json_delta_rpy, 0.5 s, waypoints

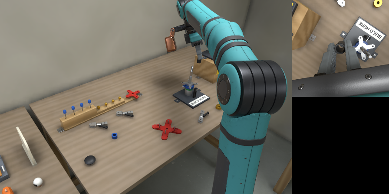R 560 -445 1040, -25 -24 -94, -70 72 0, 18. Camera 0 378 1499, 60 -54 -59, -66 -76 2

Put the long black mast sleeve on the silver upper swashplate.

{"arm": {"position": {"x": -11.9, "y": 63.1, "z": 17.9}, "rotation": {"roll": 0.1, "pitch": 0.1, "yaw": -0.8}, "grip": 0.01}}
